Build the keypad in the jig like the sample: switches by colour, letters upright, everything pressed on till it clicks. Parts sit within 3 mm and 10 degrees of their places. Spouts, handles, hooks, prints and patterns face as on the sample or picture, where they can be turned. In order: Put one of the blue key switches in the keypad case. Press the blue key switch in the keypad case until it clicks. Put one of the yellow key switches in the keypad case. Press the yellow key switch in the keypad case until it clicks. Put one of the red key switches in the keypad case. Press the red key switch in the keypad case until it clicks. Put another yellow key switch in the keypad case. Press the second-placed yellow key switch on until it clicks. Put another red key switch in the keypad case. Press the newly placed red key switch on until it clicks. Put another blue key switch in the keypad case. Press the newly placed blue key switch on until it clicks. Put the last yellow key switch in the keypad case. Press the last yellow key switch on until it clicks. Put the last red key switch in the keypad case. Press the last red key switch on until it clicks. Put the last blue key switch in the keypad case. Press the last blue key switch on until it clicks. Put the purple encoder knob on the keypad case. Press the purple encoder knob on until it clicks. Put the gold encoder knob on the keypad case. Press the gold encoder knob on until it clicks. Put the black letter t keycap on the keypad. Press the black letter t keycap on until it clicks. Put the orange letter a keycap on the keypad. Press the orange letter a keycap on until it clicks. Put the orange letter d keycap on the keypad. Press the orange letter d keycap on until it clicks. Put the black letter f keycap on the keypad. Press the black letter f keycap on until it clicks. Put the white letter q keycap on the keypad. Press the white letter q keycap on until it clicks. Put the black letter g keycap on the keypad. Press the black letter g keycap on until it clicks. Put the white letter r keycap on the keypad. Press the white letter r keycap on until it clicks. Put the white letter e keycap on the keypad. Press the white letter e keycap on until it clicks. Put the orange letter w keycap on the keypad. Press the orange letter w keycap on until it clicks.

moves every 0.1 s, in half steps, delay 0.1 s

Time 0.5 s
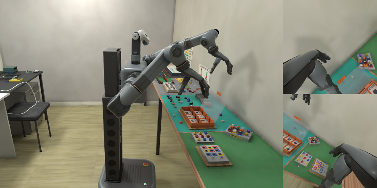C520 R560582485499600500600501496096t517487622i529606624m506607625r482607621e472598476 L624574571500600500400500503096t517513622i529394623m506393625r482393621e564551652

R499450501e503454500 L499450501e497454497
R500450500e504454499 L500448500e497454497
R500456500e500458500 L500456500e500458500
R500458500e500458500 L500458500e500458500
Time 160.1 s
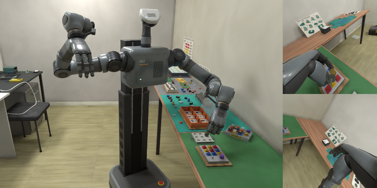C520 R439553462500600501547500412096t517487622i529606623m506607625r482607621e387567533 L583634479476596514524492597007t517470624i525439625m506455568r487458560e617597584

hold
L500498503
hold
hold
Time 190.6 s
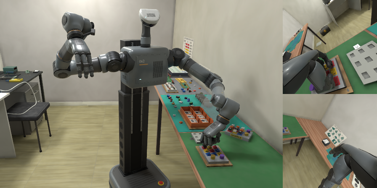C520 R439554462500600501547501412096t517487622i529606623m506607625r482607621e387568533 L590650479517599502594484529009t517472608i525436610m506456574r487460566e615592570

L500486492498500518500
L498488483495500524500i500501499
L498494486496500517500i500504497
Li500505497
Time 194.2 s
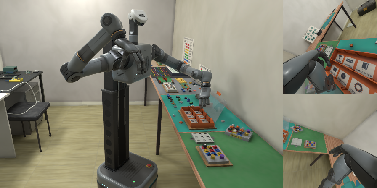C520 R488553478500600500585500447096t517487622i529606623m506607625r482607621e407567513 L603637569517598487538505592014t517475608i526432609m506456574r487460566e581592680

L502502496
hold
hold
hold
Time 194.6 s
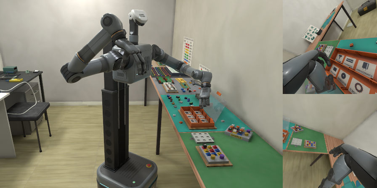C520 R488554477500600501585501447096t517487622i529606623m506607625r482607621e407568513 L604637568517598488538505592014t517475608i526432609m506456574r487460566e581593681

hold
hold
hold
Le492518497
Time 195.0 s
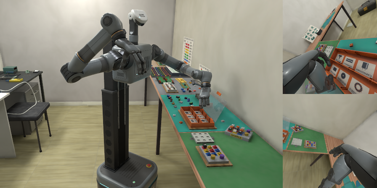C520 R488553477500600501585501447096t517487622i529606623m506607625r482607621e407568513 L604637568517598488538505592014t517475608i526432609m506456574r487460566e580592681

Le479542489
Le470556485
Le466558477
L501502501e463558474
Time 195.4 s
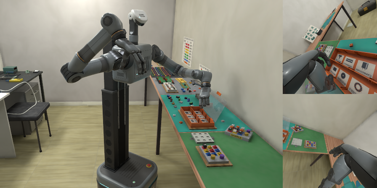C520 R488553477500600501585501447096t517487622i529606623m506607625r482607621e407567513 L604637569517598488538505592014t517475608i526432609m506456574r487460566e576600679

L500502503e464550476
L500502511500498500500e475530493
R499500501 L498502524501494499500
L494506546500492497500
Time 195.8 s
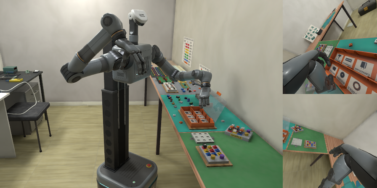C520 R488554477500600501585501447096t517487622i529606623m506607625r482607621e407567513 L604637570517598488537505593014t517475608i526432609m506456574r487460566e569610675

L493510566499490499500
L491518579499486499500
L491522582500486497500
L494522579500486497500
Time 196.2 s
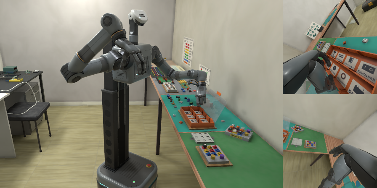C520 R488553478500600501585501447096t517487622i529606623m506607625r482607621e407568513 L602641587520597489528505596014t517475608i526432609m506456574r487460566e559611692

L497518573500488497500
L501502569500488497500
L508482565499488499500
L516466562499488499500
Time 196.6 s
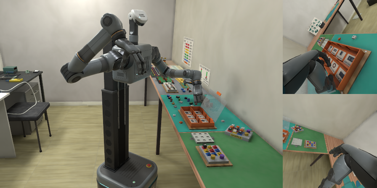C520 R488553477500600501585501447096t517487622i529606623m506607625r482607621e407568513 L602642601522597490520506598014t517475608i526432609m506456574r487460566e552609702

L517460560501490499500
L517468560501490499500e476482530
L520480563500488497500e468488527
L522494569500488497500
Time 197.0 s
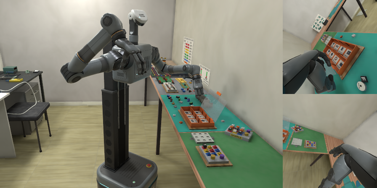C520 R488553477500600501585501447096t517487622i529606623m506607625r482607621e407568513 L606635614525597491512506599014t517475608i526432609m506456574r487460566e546604710

L524504576500486497500
L526510585500484497500
L529514590500484497500
L531514596500484497500
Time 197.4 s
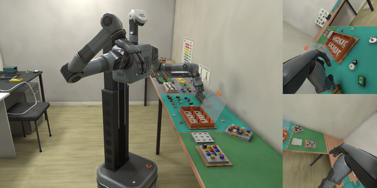C520 R488553477500600501585501447096t517487622i529606623m506607625r482607621e407568513 L612636632527596493501507600014t517475608i526432609m506456574r487460566e536602716

L533514598500482497500
L530514598502482496500
L531516599502482496500
L531516599500482497500
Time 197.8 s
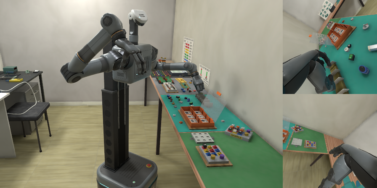C520 R488553477500600501585501447096t517487622i529606623m506607625r482607621e407568513 L619639653531595497488507599014t517475608i526432609m506456574r487460566e526600720

L531514599500482497500
L531514599502482496500
L530514598503480497500
L531514596503482497500
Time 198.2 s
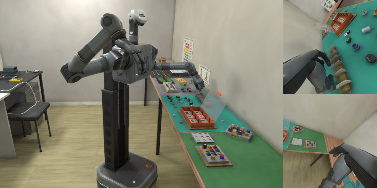C520 R488553477500600501585501447096t517487622i529606623m506607625r482607621e407568513 L626642675533594501474508596014t517475608i526432609m506456574r487460566e521600721

L531514596502482496500
L531514596502482496500
L530514598502482496500
L530514598502482496500
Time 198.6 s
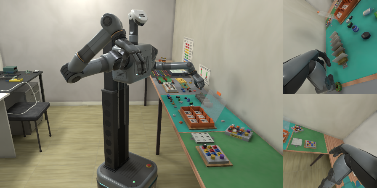C520 R488553477500600501585501447096t517487622i529606623m506607625r482607621e407568513 L633645696535594506462508592014t517475608i526432609m506456574r487460566e521600721

L531514599502482496500
L533514598502482496500
L531514596503482497500
L529514593503482497500
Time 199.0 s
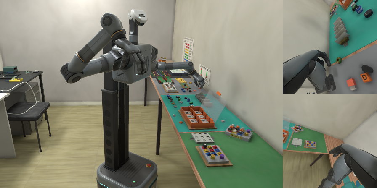C520 R488553477500600501585501447096t517487622i529606623m506607625r482607621e407568513 L640649718536593512450509586014t517475608i526432609m506456574r487460566e525600720

L529512590503482497500
L526512579503484497500
L522512569503486497500
L516516550501490499500
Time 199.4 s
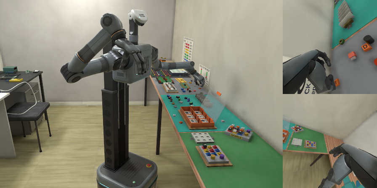C520 R488553478500600501585501447096t517487622i529606623m506607625r482607621e407568513 L646652737536592517440509579014t517475608i526432609m506456574r487460566e534599719

L510518532501494499500
L505516514
L501512504
hold
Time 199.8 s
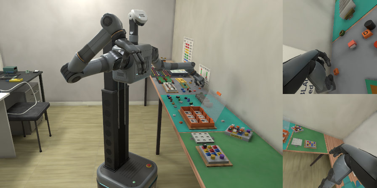C520 R488553478500600501585501447096t517487622i529606623m506607625r482607621e407568513 L648655743536591519437509577014t517475608i526432609m506456574r487460566e539599717

hold
hold
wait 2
L499506499
L500512497
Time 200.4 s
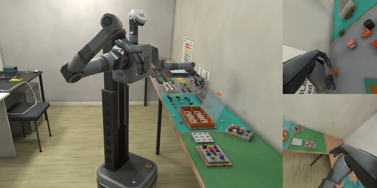C520 R488553477500600501585501447096t517487622i529606623m506607625r482607621e407568513 L648656743536591519437509577014t517475608i526432609m506456574r487460566e539599717

L500518497
L500522497500498500500
L499520499
L500514500
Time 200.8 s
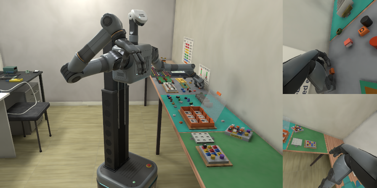C520 R488553477500600501585501447096t517487622i529606623m506607625r482607621e407568513 L648660743536591520436509576014t517475608i526432609m506456574r487460566e540600716

L500508500
hold
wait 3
L499498501t500495500i499505500
L499494501
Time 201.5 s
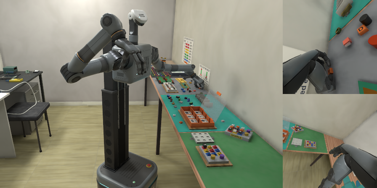C520 R487553477500600501585501447096t517487622i529606623m506607625r482607621e407568513 L648661743536591519436509576014t517475608i526433609m506456574r487460566e540601715

L500494500500502500500i499505500
Li499505500
Lt500499500i499505500
Lt500499500i499505500
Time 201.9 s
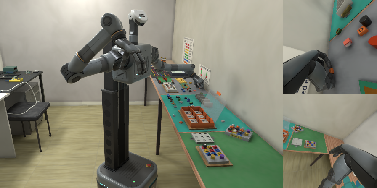C520 R488553477500600501585501447096t517487622i529606623m506607625r482607621e407568513 L648660743536591519437509577005t517470608i525440609m506456574r487460566e540600716

Lt500498500i499505500
Lt500501499i500501499
Lt501498498i500502498m500500499r500500499
Lt501496498i500503498m500500497r500500497
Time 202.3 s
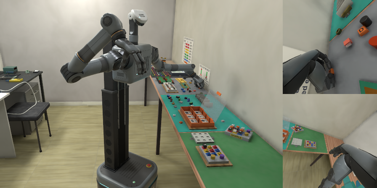C520 R488553477500600501585501447096t517487622i529606623m506607625r482607621e407568513 L648660743536591519437509577004t517470608i525443609m506456574r487460566e540600716

hold
Lm500500497r500500497
Lt501495498i500504498m500500497r500500497
L500498500i500505498m500500497
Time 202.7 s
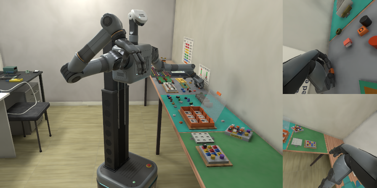C520 R488553477500600501585501447096t517487622i529606623m506607625r482607621e407568513 L648660743536591519437509577004t517470608i525442609m506456570r487460562e540600716

L500492500m500500497r500500497
L497482497500502500500
L488468490500506500500m500500497r500499498
L480458481500512500500
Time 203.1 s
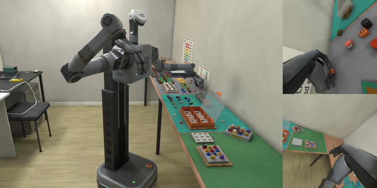C520 R488553478500600501585501447096t517487622i529606623m506607625r482607621e407568513 L648657742536591519438509578004t517470608i525443609m506456568r487460560e539600716

L470456465500516500500
L464462446500520500500e451494518
L461474428500522500500e447498513
L463484415500520500500e452504506
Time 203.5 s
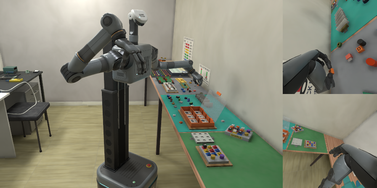C520 R488553478500600501585501447096t517487622i529606623m506607625r482607621e407568513 L641648733538591515448508585004t517470608i525443609m506456566r487459559e530599720

L464490405499518501500e456508502
L465492402499518501500e460506501
L465492402500520500500
L463492401499520499500
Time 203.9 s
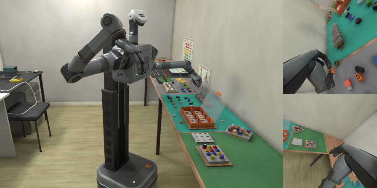C520 R488553477500600501585501447096t517487622i529606623m506607625r482607621e407568513 L632646709540591509463508592004t517470608i525443609m506456566r487459559e518600721

L463494401499518501500
L465494402499518501500
L465492399499520501500
L463494401499520501500
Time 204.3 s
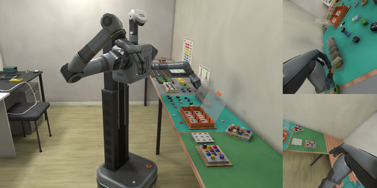C520 R488553477500600501585501447096t517487622i529606623m506607625r482607621e407568513 L624644690541591503474508596004t517470608i525443609m506456566r487459559e513601721

L463494401500518500500
L465492402500518500500t500496499r500499499
L465492402499520501500
L465492402497520500500
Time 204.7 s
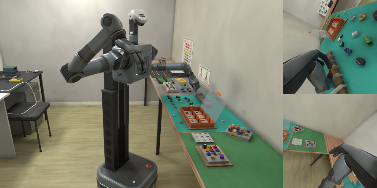C520 R487553477500600501585501447096t517487622i529606623m506607625r482607621e407568513 L616642668541591498488508599004t517470608i525443609m506456566r487458558e512601720

L465492399499518499500
L465492402500518500500
L463492401499518501500
L465494399499518501500
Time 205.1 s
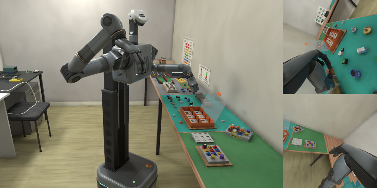C520 R487553477500600501585501447096t517487622i529606623m506607625r482607621e407568513 L608641646540591492502508600004t517470608i525443609m506456566r487458558e515603719

L468492400499520501500
L473492400500520500500
L485494397499520499500
L495496396497520500500
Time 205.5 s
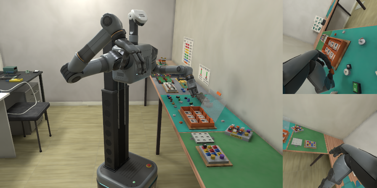C520 R487553477500600501585501447096t517487622i529606623m506607625r482607621e407568513 L601639624538591486516508598004t517470608i525443609m506456566r487458558e525605717

L502496398499520501500
L506496397499522501500e582526438
L507498396499522501500
L506496394500522500500
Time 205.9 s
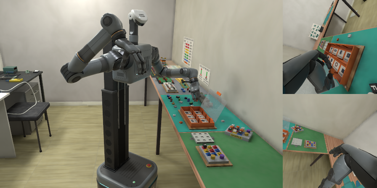C520 R488553478500600500585501447096t517487622i529606623m506607625r482607621e407568513 L601638598534592479534508594004t517470608i525443609m506456566r487458558e547611702

L506496394499522499500
L506496394497520500500
L506496397499520501500
L506496405499520501500e545504416
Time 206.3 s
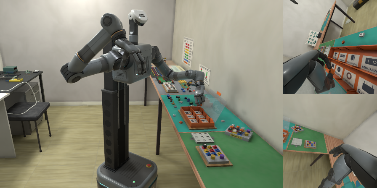C520 R488553477500600500585501447096t517487622i529606623m506607625r482607621e407568513 L602638577532591475546508588004t517470608i525443609m506456566r487458558e559613689

L504498431497514500500
L502498455499508499500
L501498480
R500498503
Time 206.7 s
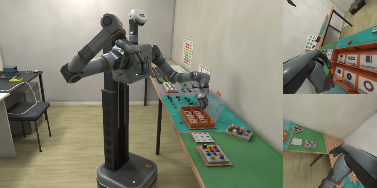C520 R488554477500600501585501447096t517487622i529606623m506607625r482607621e407568513 L603637563529591472555508583004t517470608i525443609m506456566r487458558e566613675

hold
hold
B501500499
B504500492
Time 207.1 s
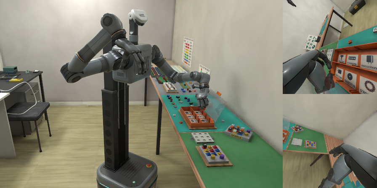C520 R488553478500600501585501447096t517487622i529606623m506607625r482607621e407568513 L603637564529591472555508583004t517470608i525443609m506456566r487458558e567613674

B510500479
R500500497 B517499465
B524499456
L500502494501502501500 B528499451
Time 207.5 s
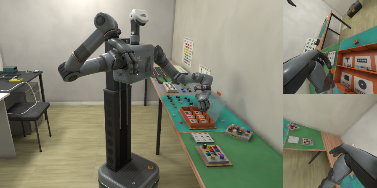C520 R476553473500600500578500437096t517487622i529606623m506607625r482607621e400568518 L601637545526591468564508576004t517470608i525443609m506456566r487458558e578613658

R502502496 B531499446
B534499438
R497500503 B535499434
L497500497 B534499435
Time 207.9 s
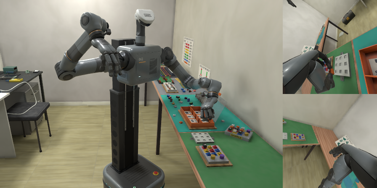C520 R461553467500600501566501425096t517487622i529606623m506607625r482607621e395568523 L596637516519591464577509564004t517470608i525443609m506456566r487458558e591613636

B531499439
B527499446
L500498503 B521500456
B516500468
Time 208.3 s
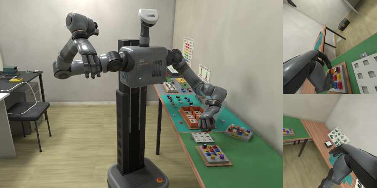C520 R443554463500600501551501414096t517487622i529606623m506607625r482607621e388568531 L585637486512592462587508548004t517470608i525443609m506456566r487458558e603613604

R501498504 L503498506 B509500481
hold
R503498503
hold
